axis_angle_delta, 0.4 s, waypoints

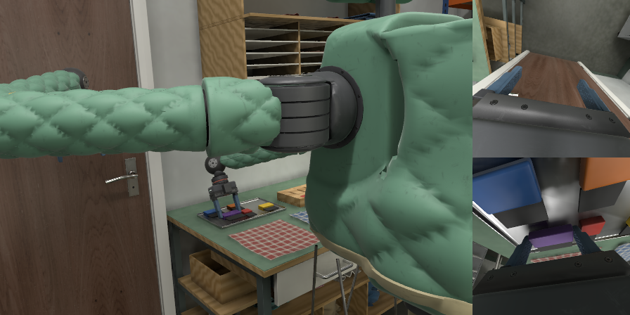R 825 -78 826, -42 0 -91, 0 -100 0, 79. L 755 467 1159, 0 0 -100, 0 100 0, 110. Base. Camera -430 707 1346, 82 -54 -19, -56 -83 -6

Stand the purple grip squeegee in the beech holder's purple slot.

right position: -0.6 -0.3 4.4; rotation: -0.63 -0.58 -0.52 3.0; gripper: 6.9
left position: 0.0 0.0 0.0; rotation: 0.63 -0.78 0.02 0.1
base: 0.0 0.0 0.0
